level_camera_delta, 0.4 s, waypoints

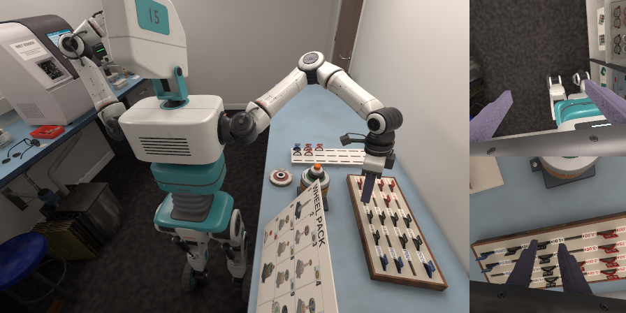R 368 575 467, 5 99 -10, 55 6 83, 36. L -350 267 991, 0 100 0, 98 0 -20, 128. Base. Camera 700, -7 62 78, 99 11 0

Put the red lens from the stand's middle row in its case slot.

R492495644498548503500 L500500500500500500500 B500500500
